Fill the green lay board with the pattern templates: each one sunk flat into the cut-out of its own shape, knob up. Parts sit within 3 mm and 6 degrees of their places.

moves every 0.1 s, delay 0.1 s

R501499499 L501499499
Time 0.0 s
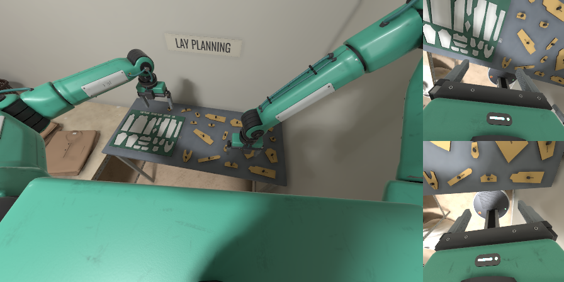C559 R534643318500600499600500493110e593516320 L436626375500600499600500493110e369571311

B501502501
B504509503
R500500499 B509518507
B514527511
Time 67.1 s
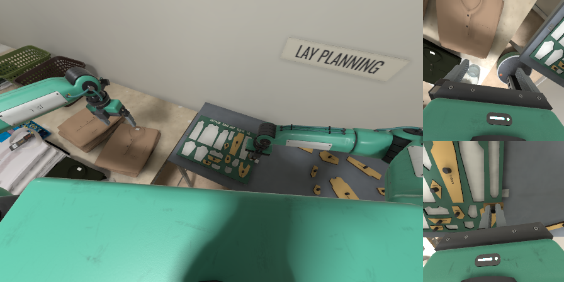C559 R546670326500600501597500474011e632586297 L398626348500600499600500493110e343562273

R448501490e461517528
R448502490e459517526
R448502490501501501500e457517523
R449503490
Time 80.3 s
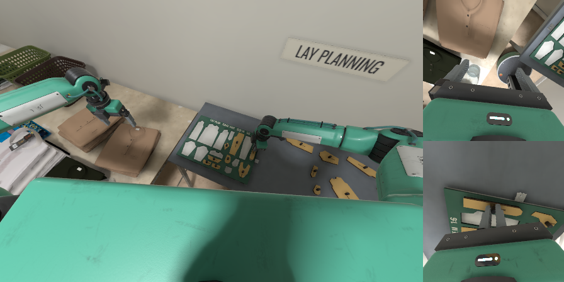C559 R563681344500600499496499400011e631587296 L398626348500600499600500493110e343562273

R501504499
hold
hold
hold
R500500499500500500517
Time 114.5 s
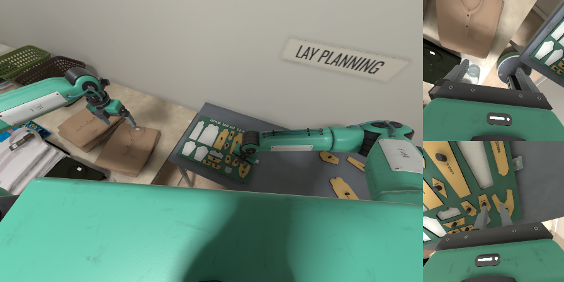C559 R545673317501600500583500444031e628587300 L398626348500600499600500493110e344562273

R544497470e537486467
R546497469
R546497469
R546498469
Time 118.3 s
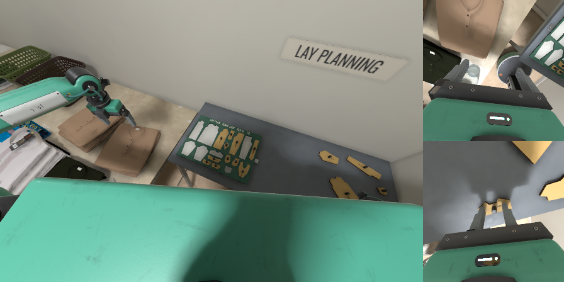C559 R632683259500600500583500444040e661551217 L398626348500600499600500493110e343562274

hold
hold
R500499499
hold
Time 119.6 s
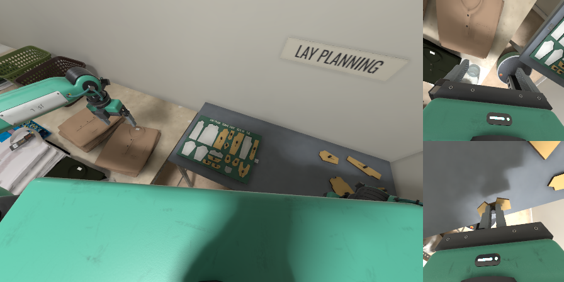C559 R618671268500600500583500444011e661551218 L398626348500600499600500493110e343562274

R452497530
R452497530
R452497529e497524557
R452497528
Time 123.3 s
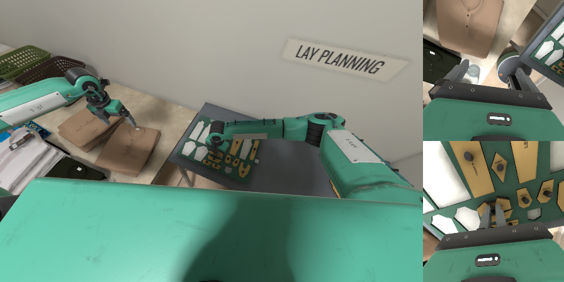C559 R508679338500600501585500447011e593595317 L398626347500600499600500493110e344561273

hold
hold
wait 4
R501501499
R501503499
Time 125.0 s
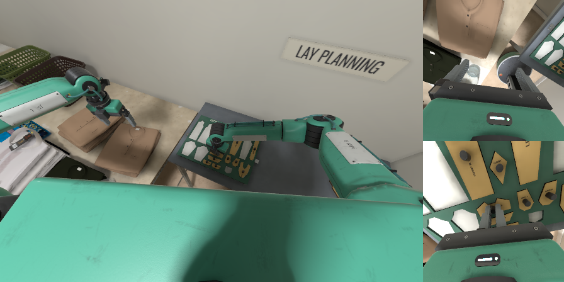C559 R508682338501600501585500447016e593597317 L398626348500600499600500493110e344562273

hold
hold
hold
hold
R501491499e500494503
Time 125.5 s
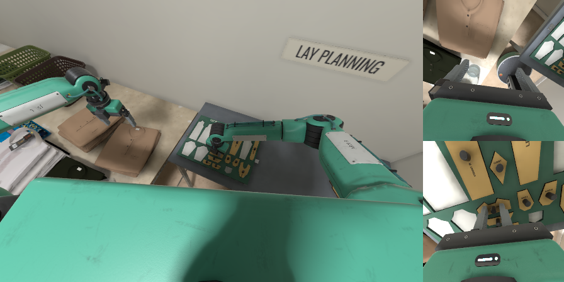C559 R508682338501600501585500447027e593597317 L398626348500600499600500493110e344562273

R502482499e504489504
R508480499e509487503
R516484498500498500500
R528488498500497500500
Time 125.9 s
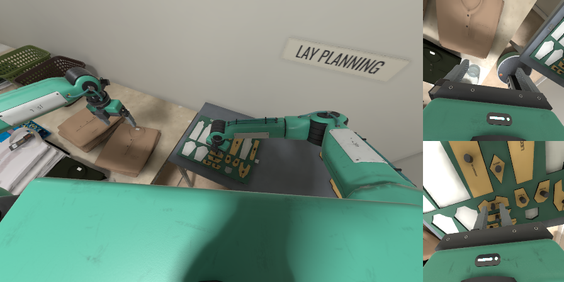C559 R510676338501600501585500448028e597592318 L398626347500600499600500493110e344562273

R538493498500496500500
R548496498500494500500
R555497497500493500503e543485482
R557497497500494500500e543483479
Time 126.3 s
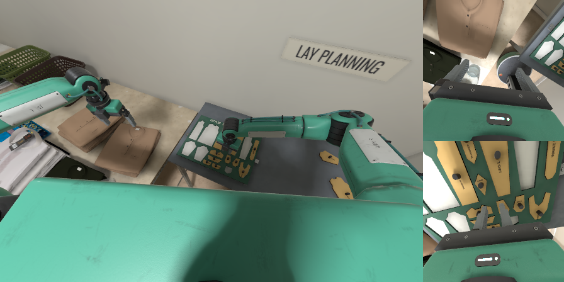C559 R531673337500600501590500456031e614586311 L398626347500600499600500493110e344561273

R557497498500494500500e541484476
R556497498500493500500e539484474
R557497497500493500500e537485472
R557498497500494500500e534485471
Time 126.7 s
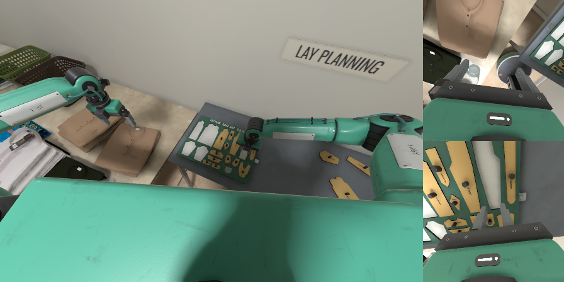C559 R552672336500600501593501464031e632579299 L398626348500600499600500493110e343562273

R557499497499494500503
R557498498499493499500
R557498497500493499500
R557499497500494500500e523487469
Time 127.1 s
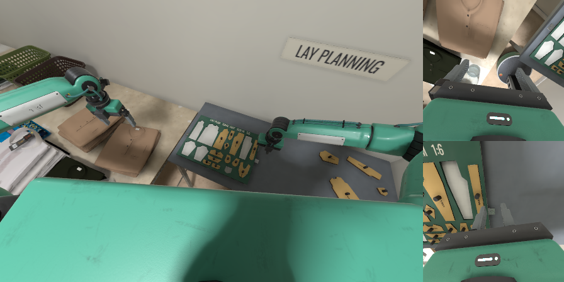C559 R576671335500600500596500473034e645573285 L398626348500600499600500493110e343561273

R557500498500494500500e520486471
R557500498500494500500e517487473
R556500497500494500503
R557500497500493499500
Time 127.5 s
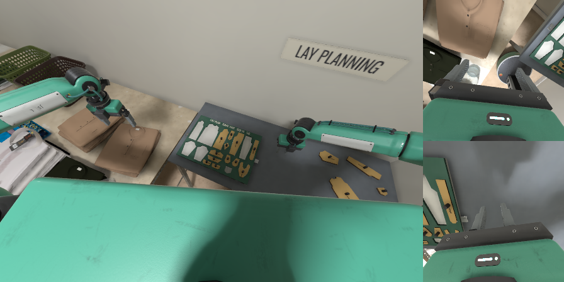C559 R604672334499600500599501483036e653568272 L398626348500600499600500493110e343562273

R556500497500493499500
R556501497500493500500
R556501498500494500500
R556501498500494499500e505495486
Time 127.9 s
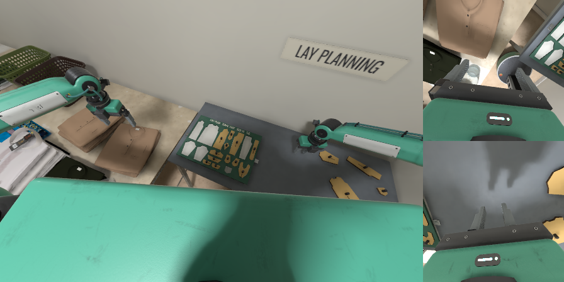C559 R628672334500600500600500493037e657566262 L398626348500600499600500493110e343562273

R557501497500493499500e504494489
R556502497500493500500e502497493
R555503497500494500503
R549504498501494499500
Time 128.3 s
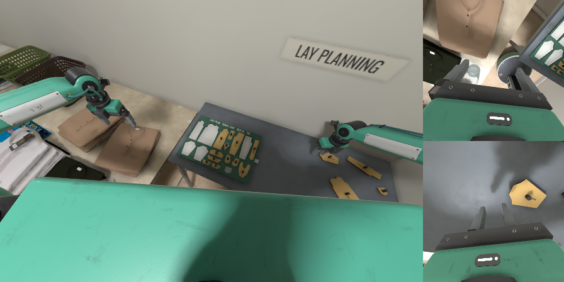C559 R653674333499600500600501503037e658565258 L398627348500600499600500493110e343562273

R542505498501495499500
R530505499500496500500
R518506498
R508503499500499499500
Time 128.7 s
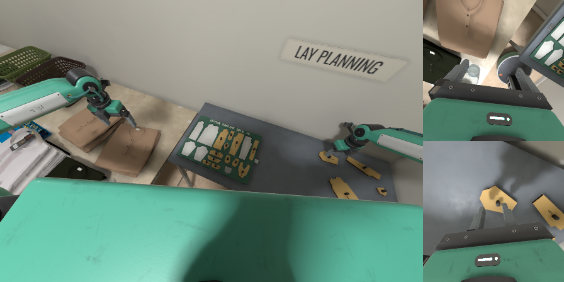C559 R666677332499600500600501509040e658567258 L398627348500600499600500493110e343562273

hold
hold
hold
hold
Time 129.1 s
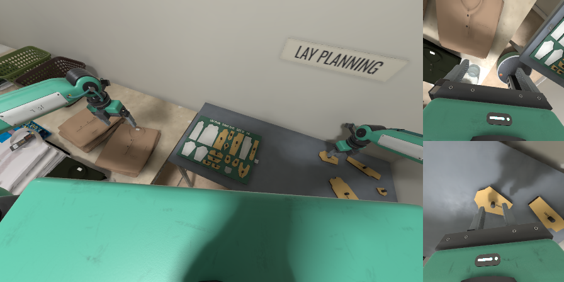C559 R667677332500600500600500510040e658567258 L398627348500600499600500493110e343562273

R499499499
R498499499
hold
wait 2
R499505499
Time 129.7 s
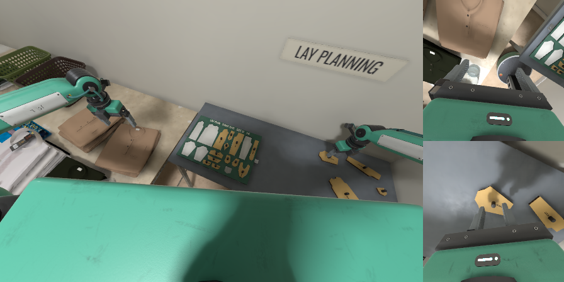C559 R667677332500600500600500510040e658567258 L398627348500600499600500493110e343562273

R499511499
R499512499
R500510499
R500507498
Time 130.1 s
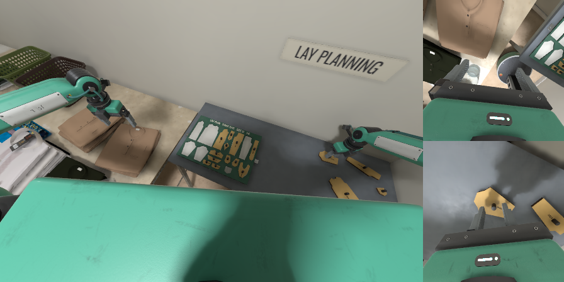C559 R667682332500600500600500510040e657569260 L398627348500600499600500493110e343562273

R499505499
hold
hold
R500499499500500500460
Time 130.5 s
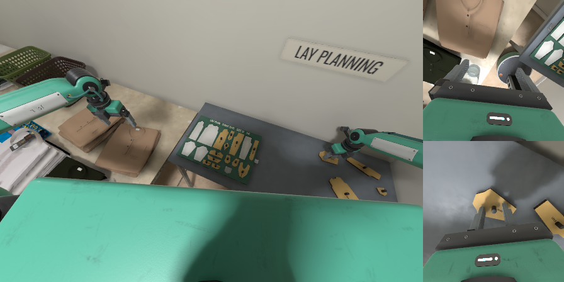C559 R667684332500600500600500510040e656570261 L398627348500600499600500493110e343562273

hold
hold
hold
hold
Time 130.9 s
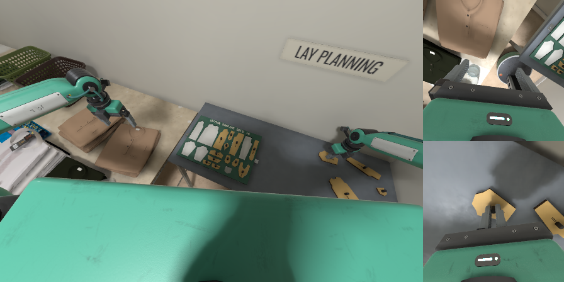C559 R667684332500600500600500510010e656570261 L398627348500600499600500493110e343562273

hold
R499488499
R498478499e504488494
R493475499500502500500
R485478500500503500500
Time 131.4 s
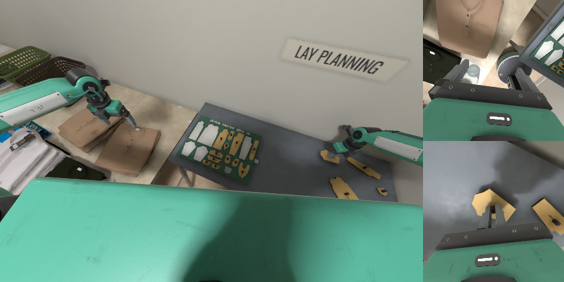C559 R666678332500600500600500509010e658566258 L398626348500600499600500493110e343562273

R474483501500505500500
R465488502500507500500
R455493503500509500500
R448496503500511501500
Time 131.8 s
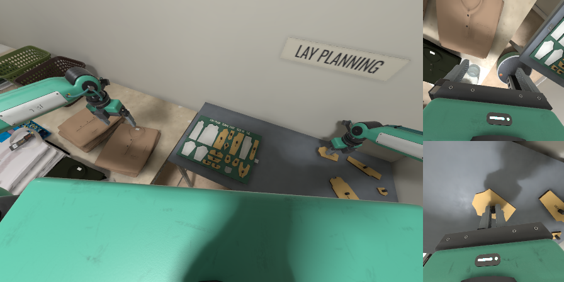C559 R654671333501600500600499500010e658564257 L398626348500600499600500493110e343562273

R445497503500511501500e496499515
R446497503500511500500
R445497504500511500500
R445498503500512501500
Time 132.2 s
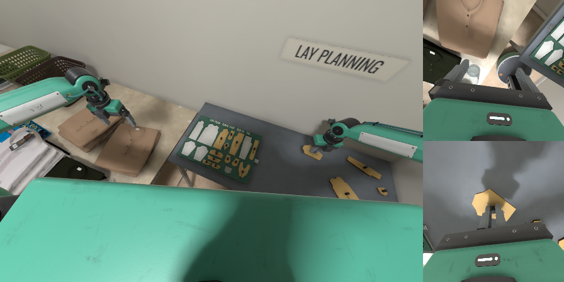C559 R627670335501600500598499481010e657565263 L398626348500600499600500493110e343562273

R446498503500512501500
R446498503500511500500
R446498503500511500500e486506530
R445498503500511501500
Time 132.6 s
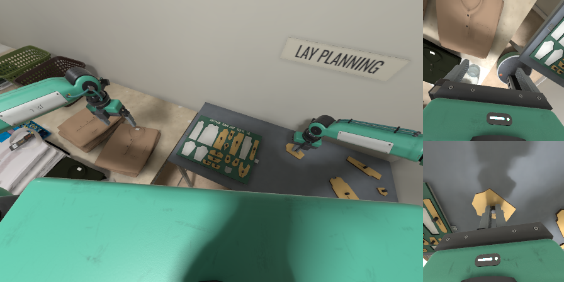C559 R607670337501600500594499467010e652568274 L398626348500600499600500493110e343562273

R446498503500511500500
R446498503500511500500
R446499503500512501500e478510532
R446499503500512501500
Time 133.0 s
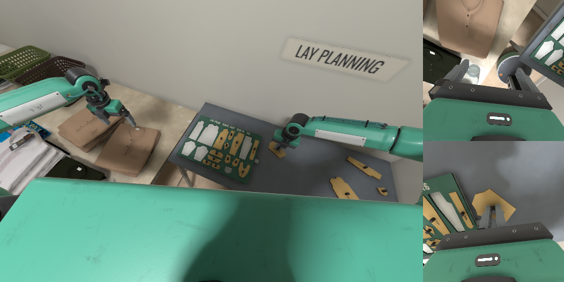C559 R583669339501600500587499451010e644572287 L398626348500600499600500493110e343562273

R446499503500511500500
R446499503500511500500
R446499503501511500500e467513531
R447499503501511501500e465512530
